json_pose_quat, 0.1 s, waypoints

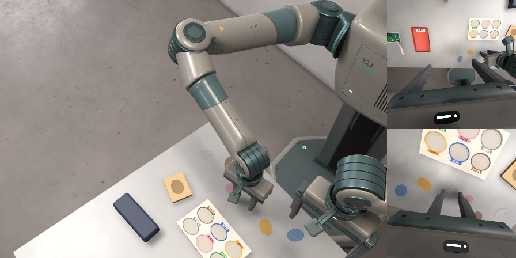R 564 -108 26, 0 0 -100, 6 -100 0, 42. L 602 114 278, 0 0 -100, 0 -100 0, 128. Camera 953 122 1100, -37 -40 -84, -69 72 -5
{"right": {"position": [0.564, -0.108, 0.026], "rotation": [0.000, 1.000, 0.028, -0.001], "gripper": 0.042}, "left": {"position": [0.602, 0.114, 0.278], "rotation": [0.000, -1.000, 0.000, 0.001], "gripper": 0.128}}

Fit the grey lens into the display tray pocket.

{"right": {"position": [0.564, -0.108, 0.016], "rotation": [0.001, 1.000, 0.024, 0.001]}, "left": {"position": [0.601, 0.114, 0.279]}}
